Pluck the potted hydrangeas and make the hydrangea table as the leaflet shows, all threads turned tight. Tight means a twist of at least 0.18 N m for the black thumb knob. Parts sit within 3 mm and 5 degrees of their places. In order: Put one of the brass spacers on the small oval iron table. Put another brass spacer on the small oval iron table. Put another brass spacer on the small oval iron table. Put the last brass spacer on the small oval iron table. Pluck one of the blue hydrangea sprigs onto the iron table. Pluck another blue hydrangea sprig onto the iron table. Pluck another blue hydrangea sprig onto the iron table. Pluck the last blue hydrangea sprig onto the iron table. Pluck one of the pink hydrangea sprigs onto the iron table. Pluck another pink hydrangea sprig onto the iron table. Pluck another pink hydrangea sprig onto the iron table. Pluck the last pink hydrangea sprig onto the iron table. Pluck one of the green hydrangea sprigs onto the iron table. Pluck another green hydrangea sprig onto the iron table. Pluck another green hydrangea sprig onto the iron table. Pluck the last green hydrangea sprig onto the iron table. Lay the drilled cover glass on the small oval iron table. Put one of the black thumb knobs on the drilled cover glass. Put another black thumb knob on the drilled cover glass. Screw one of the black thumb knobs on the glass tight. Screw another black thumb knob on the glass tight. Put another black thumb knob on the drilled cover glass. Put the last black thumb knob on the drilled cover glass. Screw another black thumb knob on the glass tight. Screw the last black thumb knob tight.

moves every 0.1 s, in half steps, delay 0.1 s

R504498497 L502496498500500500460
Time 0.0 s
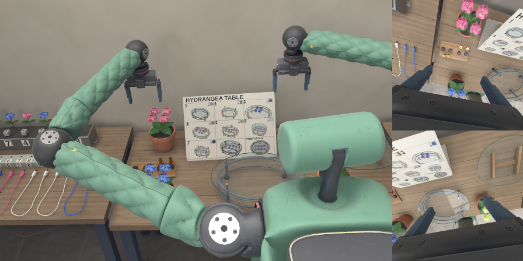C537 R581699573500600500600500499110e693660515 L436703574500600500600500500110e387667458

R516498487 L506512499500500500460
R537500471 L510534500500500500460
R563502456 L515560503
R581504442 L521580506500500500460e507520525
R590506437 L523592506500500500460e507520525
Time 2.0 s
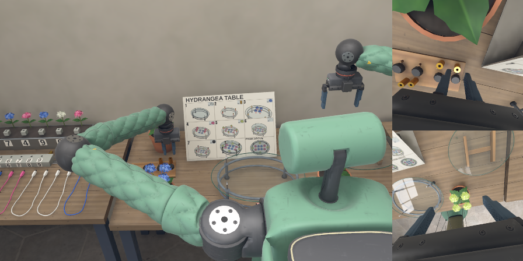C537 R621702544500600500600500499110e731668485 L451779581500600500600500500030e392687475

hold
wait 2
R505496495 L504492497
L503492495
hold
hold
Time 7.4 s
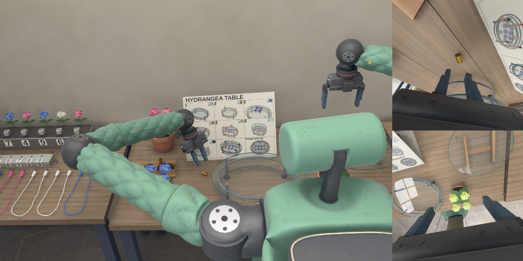C537 R621702544500600500600500499110e731668485 L489778560532591474576492565032e395690480

L506518497484470491500e503518508
L506516499484470491500e503518508
L504516499484472489500e503522508
L504516499486472490500e500518502
L504514499488474492500
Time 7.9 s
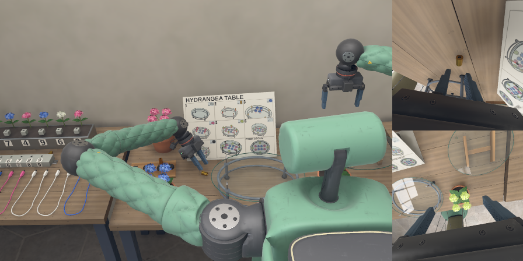C537 R621702544500600500600500499110e731668485 L490783560549583472554496584032e393694478

L504508499491482494500
hold
hold
L502498498
L502514498
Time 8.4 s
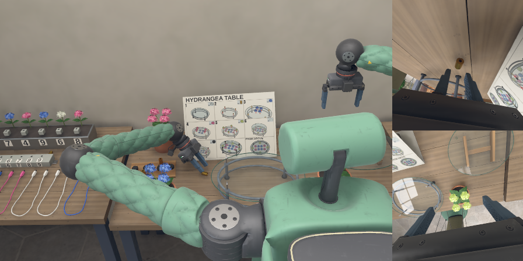C537 R621702544500600500600500499110e731668485 L491786560556579473543500591032e392697477

L502532498
L502534498
L502522498
L502508498
hold
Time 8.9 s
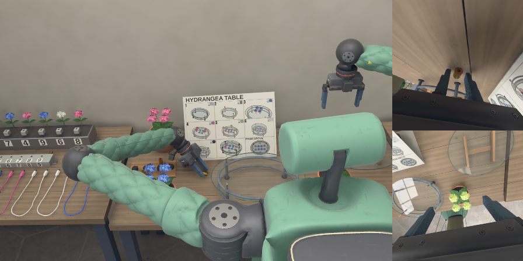C537 R621702544500600500600500499110e731668485 L491792560556579473543500590032e393700478

hold
L500498498502500500468
hold
hold
hold
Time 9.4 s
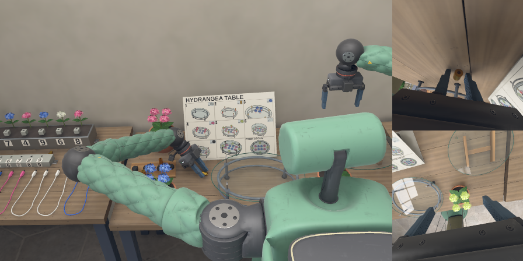C537 R621702544500600500600500499110e731668485 L491793560556579474543499590028e393700478

hold
hold
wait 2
L502466498e505486507
L504436497
L508408497
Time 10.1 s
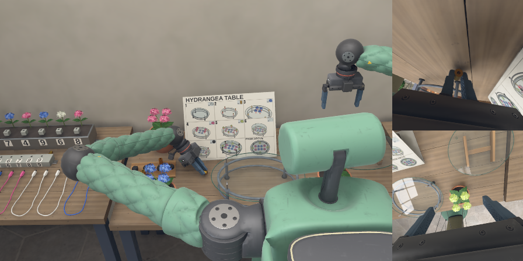C537 R621702544500600500600500499110e731669485 L491789560556579474543499591016e393699477

L513398492500500502500
L521408490501500504500e505468505
L526428489505502507500e510466512
L525452491513506516500
L515472493519508525500
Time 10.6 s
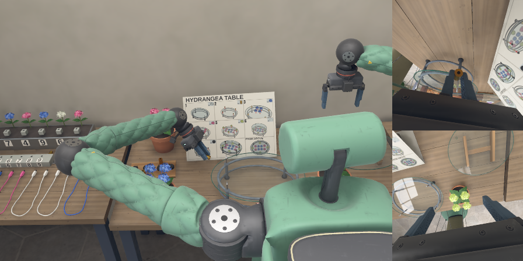C537 R621702544500600500600500499110e731668485 L495767558552582476544498590016e391689474

L513478494522508529500
L515480493524508530500
L517480493524508530500
L517480495524508530500e528456529
L517484495522508531500
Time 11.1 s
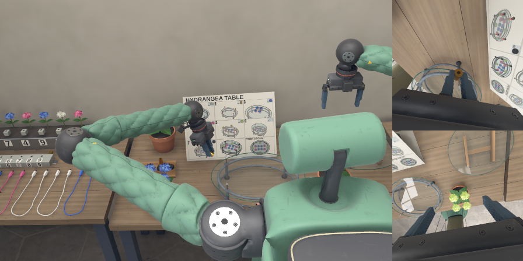C537 R621702544500600500600500499110e731668485 L499762557526596493552493585016e394680476

L521482492522508531500
L524482489524508530500
L528480489524508528500
L532480488524508530500
L534480488522508531500e556454551
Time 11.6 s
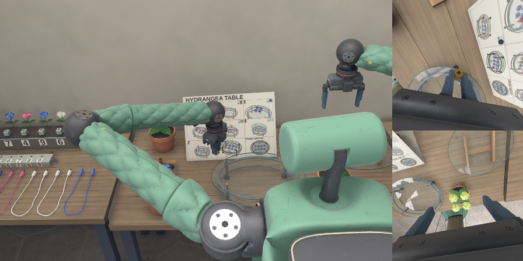C537 R621702544500600500600500499110e731668485 L505758555499599513560490579016e401668483

L530482488522508529500e562454549
L527486491522508529500
L523488492524508528500
L519490492524508530500
L513492494522508531500e554504551
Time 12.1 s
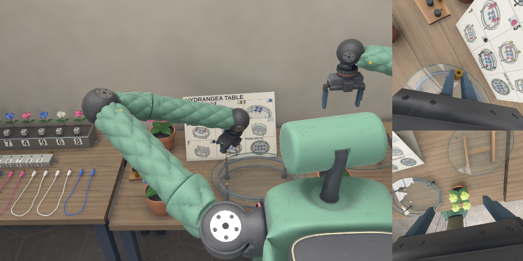C537 R622702544500600500600500499110e731668485 L513754553474590535569492572016e416656494

L509494496522508531500e546518548
L506498499524508528500
L502498502524508528500
L500504500522506529500
L498510500519506525500
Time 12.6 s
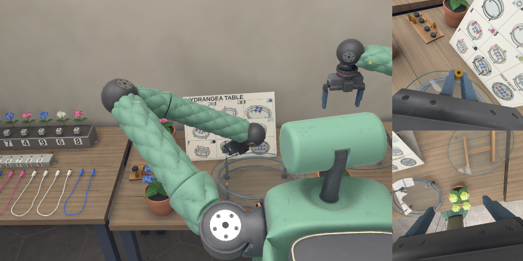C537 R622702544500600500600500499110e731668485 L515754553455570555575497566016e429655505

L498506500513504514500
L498500498
hold
hold
hold
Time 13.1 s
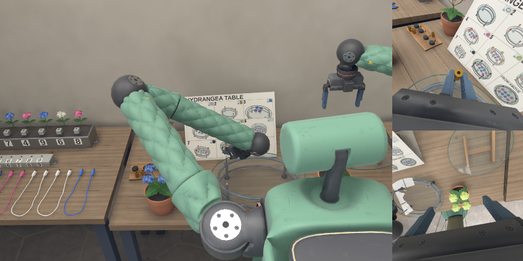C537 R622702544500600500600500499110e731668485 L515755553450561561577499564016e436655510

hold
L498500498
L495500497e503500504
hold
L498498498
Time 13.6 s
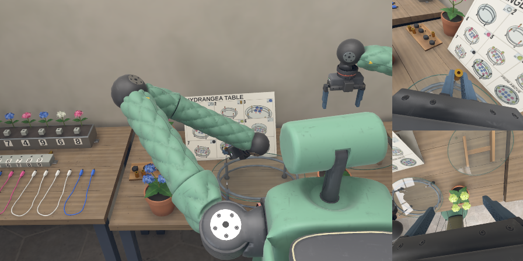C537 R622702544500600500600500499110e731668485 L515756553450561561577499564016e436655510

L498498498
hold
L498502498
L498512498
L498518498
L498516498
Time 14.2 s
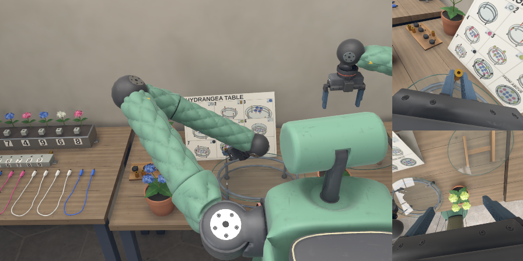C537 R622702544500600500600500499110e731668485 L514758553450561561577499564016e436655510

L498512498
L500508498
L500506498
hold
hold
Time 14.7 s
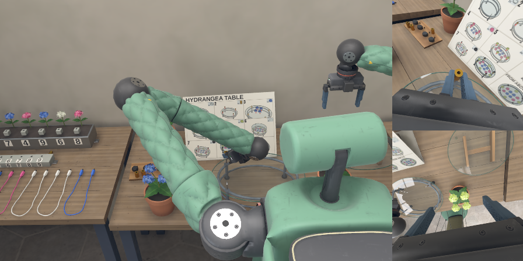C537 R622702544500600500600500499110e731668485 L515761553450561561577499564016e437658512

hold
L498504498
L498510498e510508508
L498512498
L500510498
L497508496
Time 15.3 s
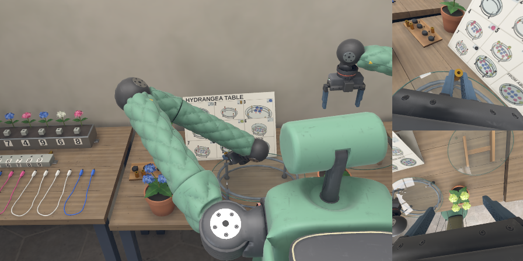C537 R622702544500600500600500499110e731668485 L514763553450561562577499564016e438659513

L497508496498500498500
hold
hold
L497504496
L499498496
hold
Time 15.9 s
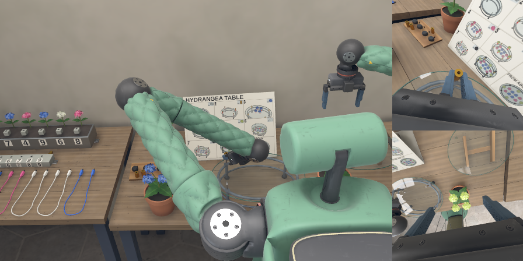C537 R622702544500600500600500499110e731668485 L515763553450561561577499564016e438659513

L497498496
L497502496
L497506496
hold
L500500498
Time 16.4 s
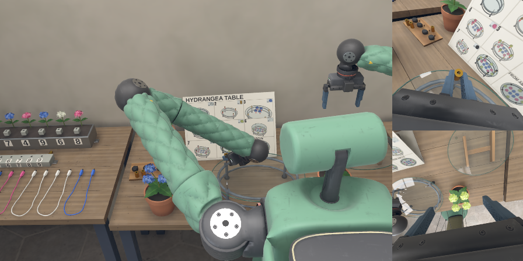C537 R622702544500600500600500499110e731668485 L514764553450561561577499564016e437660513

hold
hold
L498508498
L498518498e494536509
L498520498e492548510
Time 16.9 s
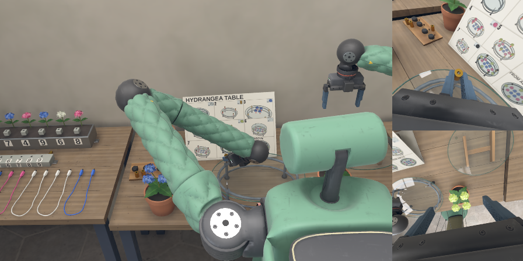C537 R622702544500600500600500499110e731668485 L515766553450561561577500564016e438661514

L498518498e491544508
L500510498e497528507
L499504496500500500514
hold
hold
